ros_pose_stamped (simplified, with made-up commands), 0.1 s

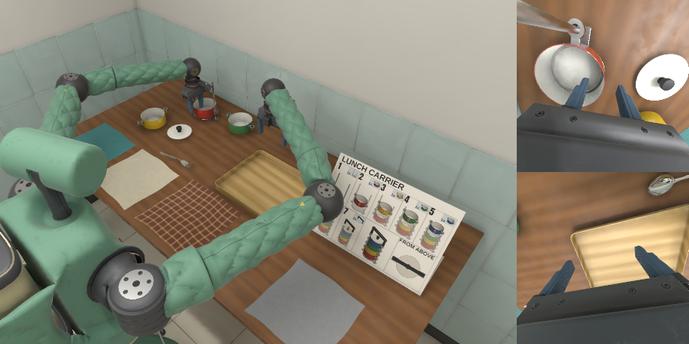R 878 41 949, 0 0 -100, 0 -100 0, 110. L 915 544 845, 0 -1 -100, -100 0 0, 50. Base. Camera -102 -771 1931, 55 49 -68, 67 -75 -1
right_pose: {position: {x: 0.8784, y: 0.0408, z: 0.9488}, orientation: {x: 1.000, y: 0.000, z: -0.001, w: 0.001}}
right_gripper: {position: 0.1100}
left_pose: {position: {x: 0.9148, y: 0.5441, z: 0.8452}, orientation: {x: 0.708, y: -0.706, z: 0.002, w: 0.002}}
left_gripper: {position: 0.0502}
base: {forward: 0.0000, left: 0.0000, turn_left: 0.000}

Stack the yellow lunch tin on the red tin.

right_pose: {position: {x: 0.8783, y: 0.0408, z: 0.9490}, orientation: {x: 1.000, y: 0.000, z: -0.001, w: 0.001}}
left_pose: {position: {x: 0.9075, y: 0.5440, z: 0.8700}, orientation: {x: 0.708, y: -0.706, z: 0.002, w: 0.002}}
